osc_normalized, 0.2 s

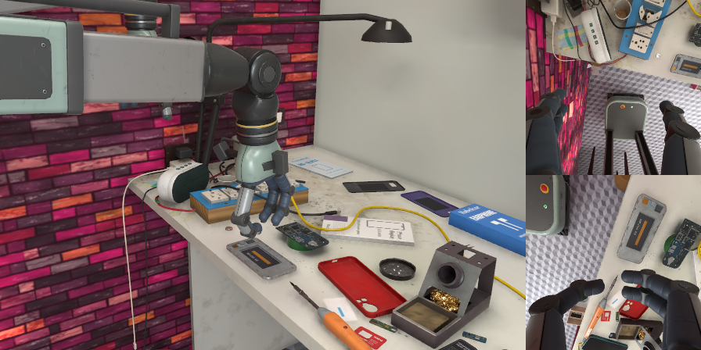R 621 -189 107, 10 0 -99, 97 24 10, 20, tips 0 -20 130, 12 18 131, -12 18 131. L 635 173 239, 0 0 -100, 0 -100 0, 126, tips 0 75 145, 12 -74 147, -12 -74 147. Camera 148 -692 440, 64 69 -34, 73 -68 1

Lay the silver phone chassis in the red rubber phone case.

[0.067, 0.156, -0.119, 0.011, -0.009, -0.225, 0.71, 0.000, 0.009, 0.001, 0.000, 0.000, 0.000, 0.000, 0.000, 0.000, 0.000, 0.000, 0.000, 0.000, 0.000, 0.000, -1.00, 0.000, 0.000, 0.000, 0.000, 0.000, 0.000, 0.000, 0.000, 0.000]
